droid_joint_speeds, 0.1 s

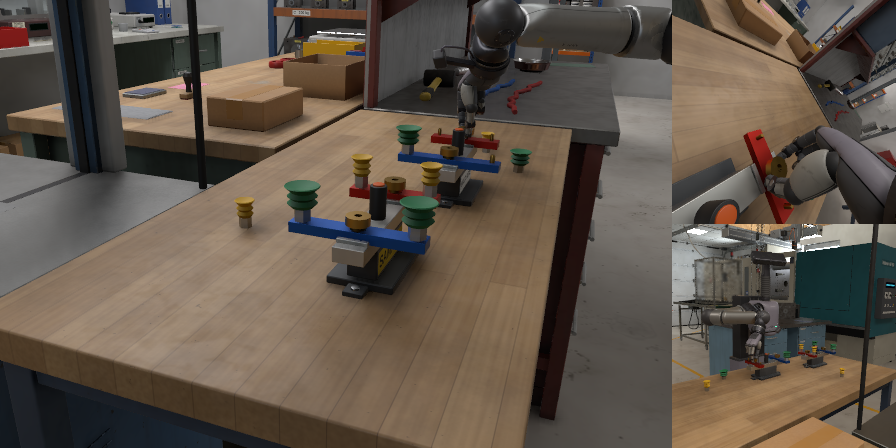R joints 150 92 32 118 54 99 -83, 405 -422 975, 0 2 -100, 28 -96 -2, 10, tips 12 24 104, 14 57 106, 6 36 58, -8 34 52. Torso joints 774. Base. Camera 333 636 1204, 25 -90 -37, -96 -28 2

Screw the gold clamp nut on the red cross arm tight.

[-0.66, -0.85, 0.23, -0.91, 1.25, 0.30, 1.69, 1.00, 0.000, 0.000, 0.000, 0.000, 0.000, 0.000, 0.000, 0.000, 0.000, 0.000, 0.000, -0.011, -0.001, 0.000, 0.000, 0.00]
